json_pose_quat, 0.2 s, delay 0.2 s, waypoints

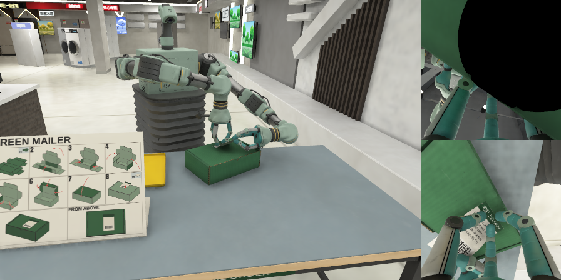R 467 54 100, -1 -1 -100, -58 81 0, 19, tips 0 -18 147, 15 9 146, -15 9 146. L 546 86 136, -29 -96 -2, 54 -15 -83, 0, tips 0 11 144, 5 0 145, -5 -1 145. Base. Camera 1376 -509 553, -80 46 -39, 49 87 2
{"right": {"position": [0.467, 0.054, 0.100], "rotation": [0.004, 0.306, -0.952, 0.002], "gripper": 0.019, "thumb": [0.000, -0.018, 0.147], "index": [0.015, 0.009, 0.146], "middle": [-0.015, 0.009, 0.146]}, "left": {"position": [0.546, 0.086, 0.136], "rotation": [0.106, 0.309, 0.643, -0.693], "gripper": 0.000, "thumb": [0.000, 0.011, 0.144], "index": [0.005, 0.000, 0.145], "middle": [-0.005, -0.001, 0.145]}, "base": [0.000, 0.000, 0.000]}

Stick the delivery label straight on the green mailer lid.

{"right": {"position": [0.469, 0.054, 0.089], "rotation": [0.002, 0.306, -0.952, 0.001], "gripper": 0.020, "index": [0.015, 0.009, 0.147], "middle": [-0.015, 0.008, 0.146]}, "left": {"rotation": [0.106, 0.309, 0.643, -0.692], "gripper": 0.004, "thumb": [0.000, 0.001, 0.139], "index": [-0.014, 0.008, 0.132], "middle": [0.014, 0.007, 0.132]}, "base": [0.000, 0.000, 0.001]}
